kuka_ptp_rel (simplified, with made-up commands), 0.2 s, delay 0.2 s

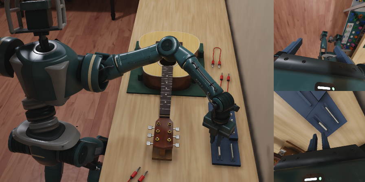R joints 150 61 64 69 -126 -74 -108, -69 -738 77, 0 1 -100, -39 -92 -1, 15. L joints -3 133 40 103 -38 105 -142, 308 281 344, 0 0 -100, 0 -100 0, 110. Torso joints 263. Base. Camera -1027 -720 1119, 73 23 -65, 28 -96 -2

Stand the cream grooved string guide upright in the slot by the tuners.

R: PTP_REL {A1 0.70, A2 1.31, A3 0.34, A4 -2.11, A5 -0.81, A6 0.11, A7 -9.32}
L: PTP_REL {A1 0.06, A2 -0.03, A3 0.00, A4 0.02, A5 0.01, A6 0.03, A7 0.02}
